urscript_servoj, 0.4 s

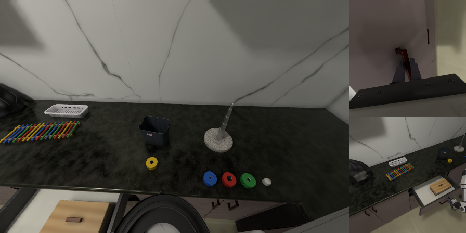R joints -85 75 -128 44 -100 99 -118, 256 543 706, 77 -22 -60, -57 17 -80, 15. Torso joints 681. Base. Head -14 43. Camera 250 -21 1478, 71 -17 -68, -24 -97 0
servoj([-1.4845, 1.3079, -2.2341, 0.7740, -1.7475, 1.7347, -2.0531])
rq_move(221)
set_torso([0.681])
set_base([0.000, 0.000, 0.0000])
set_head([-0.2394, 0.7488])

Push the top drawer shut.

servoj([-1.2859, 1.3695, -2.2915, 1.0177, -1.7893, 1.6829, -1.9866])
rq_move(255)
set_base([0.000, 0.000, 0.0004])
